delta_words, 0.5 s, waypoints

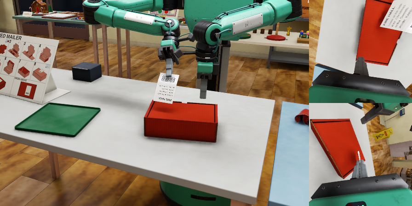R 57 368 1141, -5 68 -73, -30 -71 -64, 0. L 167 393 998, 0 100 0, 17 1 99, 0. Base. Camera 567, 0 39 92, 100 0 0

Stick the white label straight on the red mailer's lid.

R right 32 down 15 near 45 tipnear 2 ccw 14 tipleft 1 close 1 L right 0 B500500500
